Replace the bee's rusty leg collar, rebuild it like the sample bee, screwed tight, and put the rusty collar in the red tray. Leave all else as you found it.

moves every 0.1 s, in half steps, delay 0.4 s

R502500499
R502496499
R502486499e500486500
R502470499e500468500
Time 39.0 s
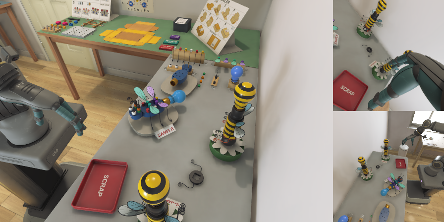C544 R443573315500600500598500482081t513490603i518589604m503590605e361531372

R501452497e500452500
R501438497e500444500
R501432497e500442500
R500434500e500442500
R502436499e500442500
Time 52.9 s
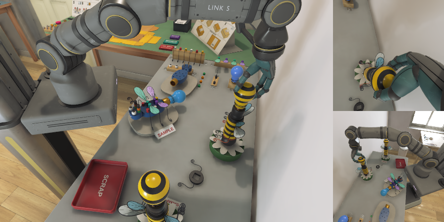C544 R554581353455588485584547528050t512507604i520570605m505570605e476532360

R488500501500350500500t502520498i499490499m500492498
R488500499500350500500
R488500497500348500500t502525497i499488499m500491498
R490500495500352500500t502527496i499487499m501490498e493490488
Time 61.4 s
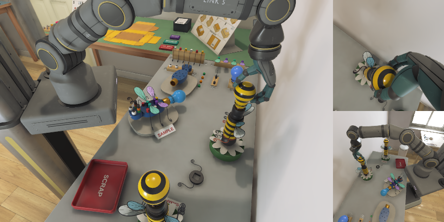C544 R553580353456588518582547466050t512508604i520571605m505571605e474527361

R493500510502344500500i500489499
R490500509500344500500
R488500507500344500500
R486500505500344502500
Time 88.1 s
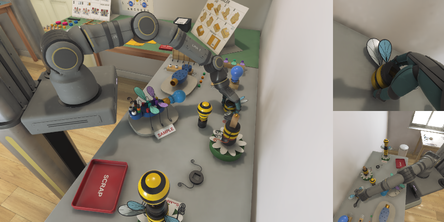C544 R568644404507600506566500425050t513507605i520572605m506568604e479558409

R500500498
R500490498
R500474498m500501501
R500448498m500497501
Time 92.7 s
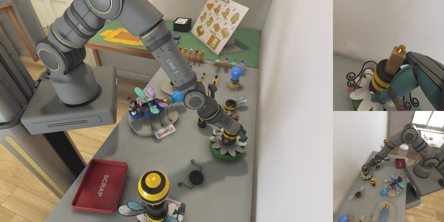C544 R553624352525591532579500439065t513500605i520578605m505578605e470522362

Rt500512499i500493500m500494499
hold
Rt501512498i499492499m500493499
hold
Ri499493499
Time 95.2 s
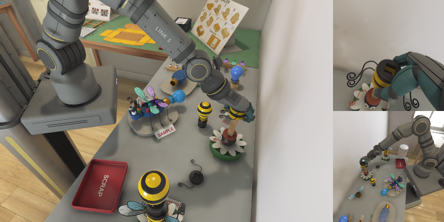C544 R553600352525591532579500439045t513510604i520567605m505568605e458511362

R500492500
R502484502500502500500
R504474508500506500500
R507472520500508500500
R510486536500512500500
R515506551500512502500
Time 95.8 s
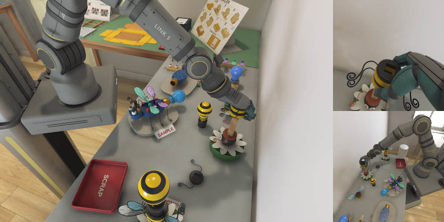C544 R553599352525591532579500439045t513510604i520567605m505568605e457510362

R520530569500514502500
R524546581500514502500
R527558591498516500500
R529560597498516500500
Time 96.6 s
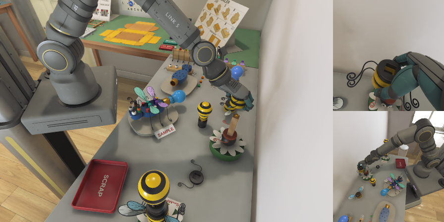C544 R557602366527592530571502430045t513510604i520567605m505568605e463512381

R527564599500516500500e514582585
R527562593500516500500e512584573
R524554581500514500500
R519546567500512500500
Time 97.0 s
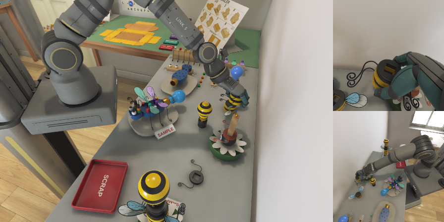C544 R562612382529592526564501424045t513510604i520567605m505568605e468522400

R512532547
R508522532500504500500
R505512518
hold
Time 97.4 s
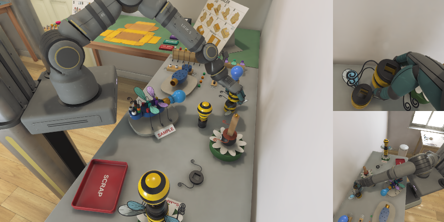C544 R566622397531592523557501418045t514510604i520567605m505567605e470535412

hold
hold
hold
hold
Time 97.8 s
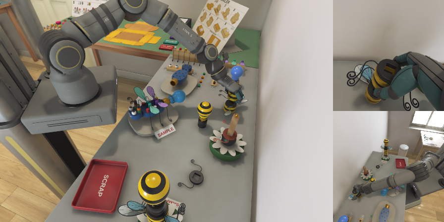C544 R568627404532592522554501416045t514510604i520567605m505567605e471542416

hold
R500498496
Rt500513499
hold
hold
R500498498
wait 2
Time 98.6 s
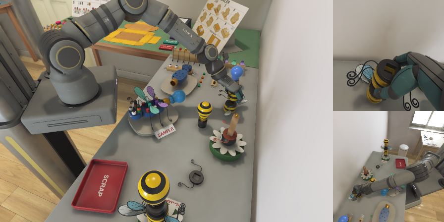C544 R568627404532592522554501416045t514510604i520567605m505567605e471542416

R500504498
R500510500
R498520502500498500500
R498530502
R498532502
R500532500500498500500
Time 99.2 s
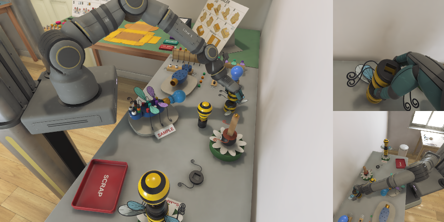C544 R568627404532592522554501416045t513510604i520567605m505567605e471542416

R500524500
R500518498
R500512498
hold
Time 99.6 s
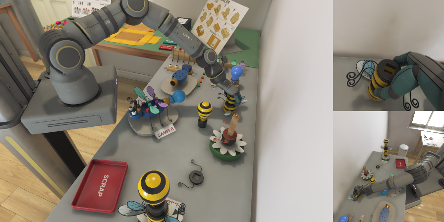C544 R568632404532592522555501417045t513510604i520567605m505567605e471545417

hold
hold
hold
Rt500510499i499495500m500496500
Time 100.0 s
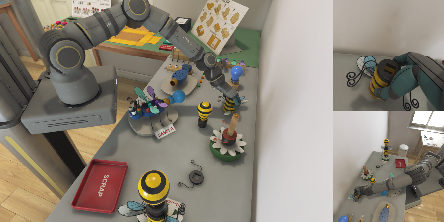C544 R568635404532592522556501417045t513510604i520567605m505567605e472547417

Rt500503500i500498500m500499500
Rt500499500i500501500m500501500
Rt500499500i500501500m500501500
Rt500499500i500502500m500502500
Rt500498500i500503500m500503500
Rt500495500i500506500m500506500
Rt500492500i500508500m500508500
Rt500494500
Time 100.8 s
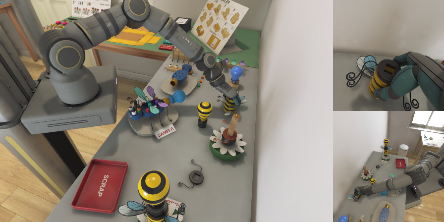C544 R568635404532592522556501417048t513508605i520569605m505569605e472548417

hold
hold
hold
R500496498
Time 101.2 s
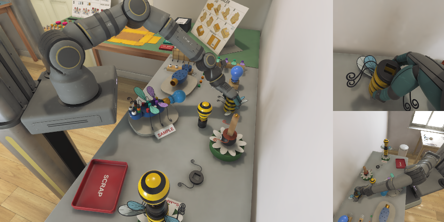C544 R568635404532592522556501417059t513504605i520575605m505575605e472548417

R500486498
R500472500
R500448500
R500430498
R497424488500496500500
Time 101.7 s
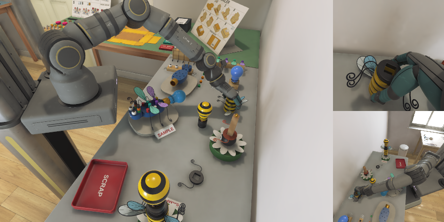C544 R568635404532592522556501417065t513500605i520578605m505578605e472548417

R493430474502494498500
R485436445502490498500
R476442415502486498500
R468444391502482498500
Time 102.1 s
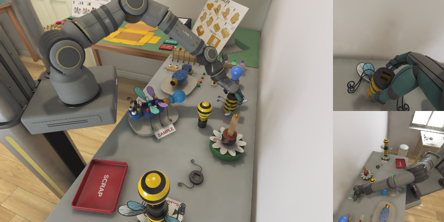C544 R568627404532592522556501417065t513500605i520578605m505578605e471543417

R466446380502482498500
R464446376502482496500
R464446376502482496500
R464446376502480498500
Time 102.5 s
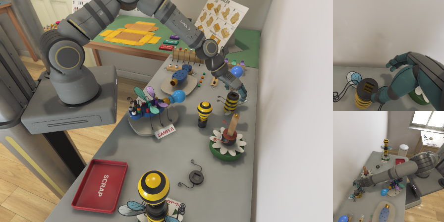C544 R566616396531592525560501420065t513500605i520578605m505578605e469532412

R466446378502480498500
R468448381502482498500
R470450391502484496500
R475456411502488496500
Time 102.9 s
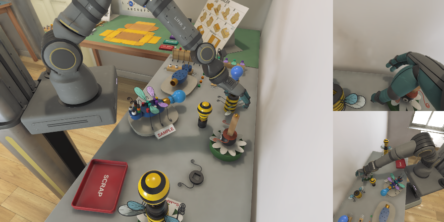C544 R560608376530591529568500427065t513500605i520578605m505578605e467519396

R483466437502490498500
R490480462
hold
R500498494500500500500
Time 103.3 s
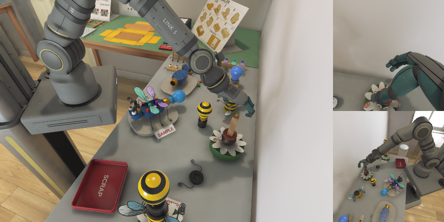C544 R554601358528590532575500434065t513500605i520578605m505578605e461511372

hold
hold
hold
hold
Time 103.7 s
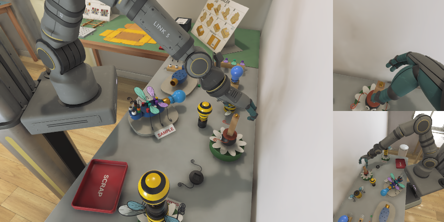C544 R553597352528590534577500437065t513500605i520578605m505578605e456510361

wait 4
Rm500499500
Rt500498500i498504500m500490499
Rt500494500i496508500m499473487
Rt500491499i494509499m500463468
Rt500492498i495506498m501472464
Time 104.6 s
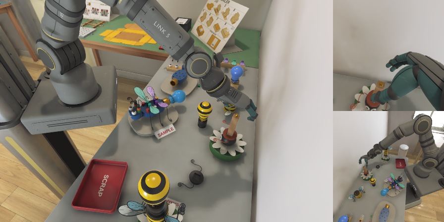C544 R553598352528590534577500436065t513500605i520578605m505578605e456510361

Rt500495499
hold
Rm500499494
hold
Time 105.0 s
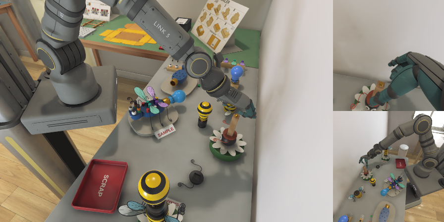C544 R553598352528590534577500436060t513493604i515587605m504543583e456510361

R502500502t500502500i500498500
R502512502t500507501i500492500
R500526500t500509501i500491500
R500550500t500508501i500497499
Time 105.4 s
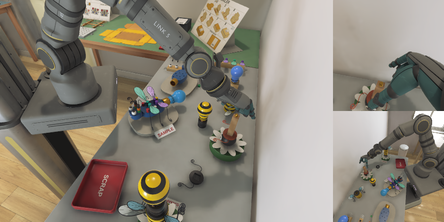C544 R553598352528590534577500436059t513489603i513585605m505537564e456510361

R500570500t499506500i499498499
R500586500t499502500i499499500
R500594500t500506500i500494500m500500499
R500594500t500501500i500499500e555546519
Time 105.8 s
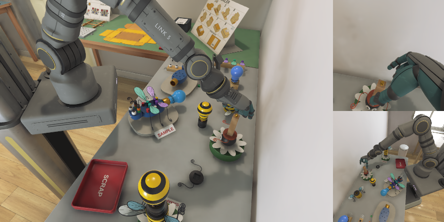C544 R553599352528590534577500436049t513496604i513577606m505537563e457510362

R500590500t500506500i500495500
R500574500t500501500i500503500
R498554500i500503500m500500501
R498532498t500498500
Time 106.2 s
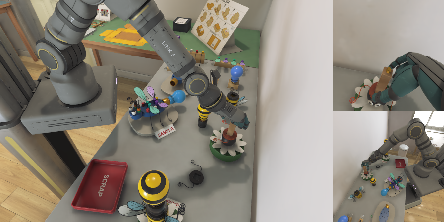C544 R553613352528590534577500436040t513503604i513573605m505537562e464515363

hold
hold
hold
hold
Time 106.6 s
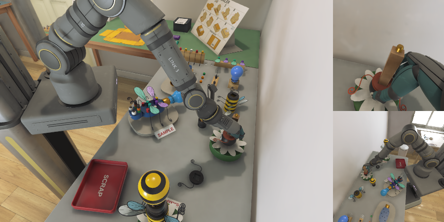C544 R553625352528590534577500436039t512504604i513575605m505537562e471522365

Rt500505500i500495500
R502498500t500510500i500490500
Rt500512500i500489500
Rt500503500i500497500m500500499
Rt501506499i501494499m500500498
Rt501511499i501489499m500500497
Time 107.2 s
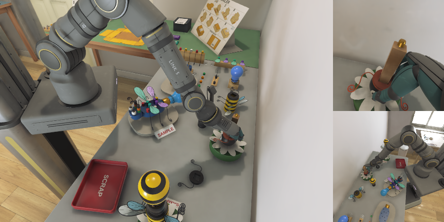C544 R553626352528590534577500436039t512504604i513574605m505537563e472523366

Rm500500497
Rt501513498i501487498m500500497
Rm500500497
Rt500513498i501487498
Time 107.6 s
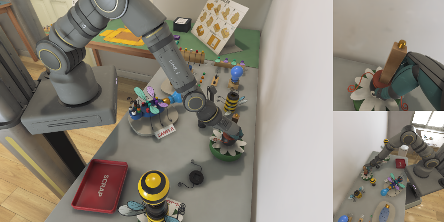C544 R553626352528590534577500436028t512511605i513567605m505537562e472523366

Rm500500497
hold
R500498500
R500492500m500500498
R500478500
R500462500
R500444500m500501499
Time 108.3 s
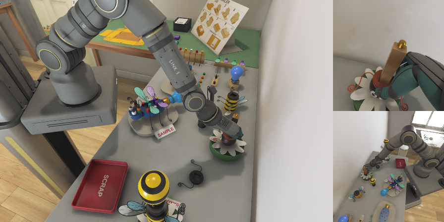C544 R553626352528590534577500436027t512512604i513566605m505537556e472523366

R500430500
R500418500
R500412498
R500414500
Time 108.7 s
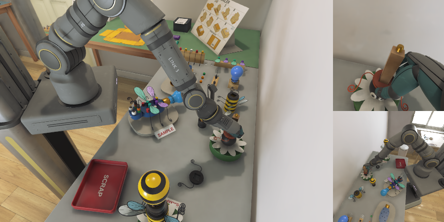C544 R553623352528590534577500436027t512512604i513566605m505537554e471522365

R502422500
R502436500
R500452500
R500468500
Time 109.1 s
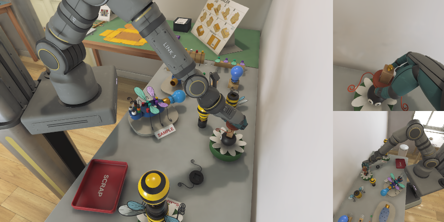C544 R553611352528590534577500436027t512512604i513566605m505538553e464515364

hold
hold
hold
hold
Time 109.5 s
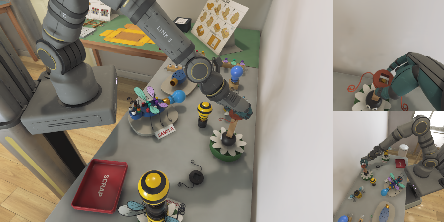C544 R553600352528590534577500436027t512512604i513566605m505538553e458511362

R500486498500498500500
R498476492500496500500
R489474477500492500500
R478482455500488500500
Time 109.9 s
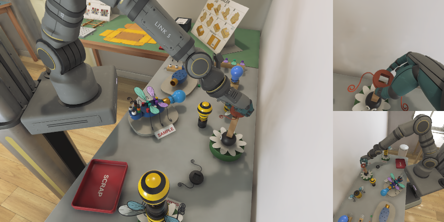C544 R553598352528590534577500436027t512512604i513566605m505538553e456510361

R464508430500486500500
R455532408500484500500
R449552397502484500500
R446560393502484498500
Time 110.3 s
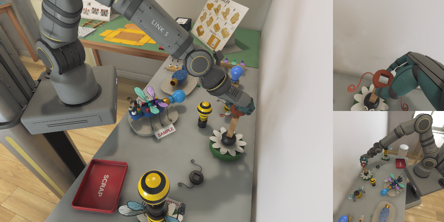C544 R552595350527590534579500438027t512512604i513566605m505538553e454510359

R453568404500486498500
R462574422500486498500
R475570449500488498500
R487556473500492500500
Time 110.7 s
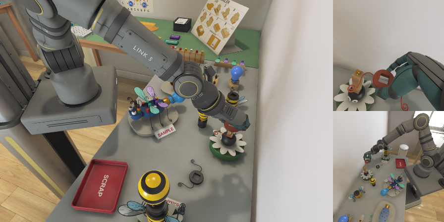C544 R545601337523590536584501445027t512512604i513566605m505538553e447514343

R493536488
hold
hold
hold
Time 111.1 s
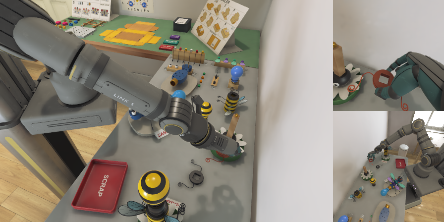C544 R539612325521590538588500452027t512512604i513566605m505538553e440527327

hold
B499500500
B494502500
B485507500
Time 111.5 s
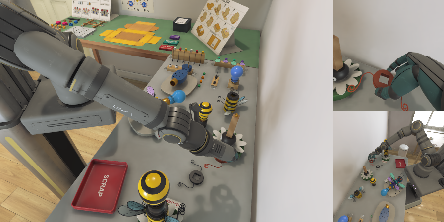C544 R538615324521590538588500453027t512512604i513566605m505538553e440530324

B475512500
B464517500
B455520500
B448524500
B443526500
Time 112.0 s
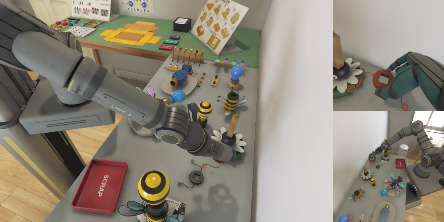C544 R536616324520590539588500453027t512512604i513566605m505538553e437530325

B439528500
B438528500
B439528500
B441527500
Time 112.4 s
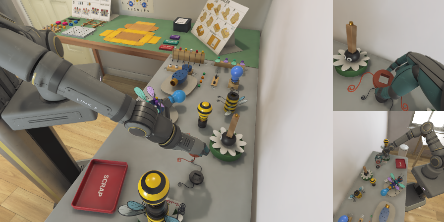C544 R517615329520590538588500453027t512512604i513566605m505538553e418530330

B446525500
B452521500
B460518500
R504502500 B470514500
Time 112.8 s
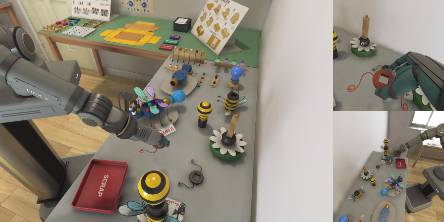C544 R489615336521590538588500453027t512512604i513566605m505538553e391530337

B481509500
B491504500
hold
hold
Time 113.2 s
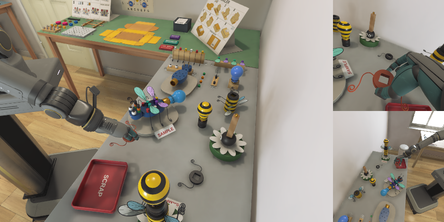C544 R469615341521590538588500453027t512512604i513566605m505538553e369530343

hold
hold
hold
hold
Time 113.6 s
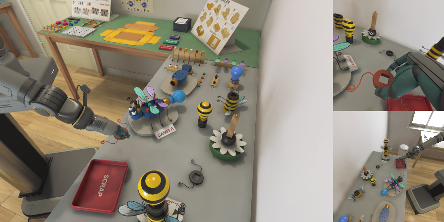C544 R462615343521590538588500453027t512512604i513566605m505538553e363530344

R498492494500498500500
R493490484500494500500
R482506461500490500500
R469530436500484500500
R457556410500482500500
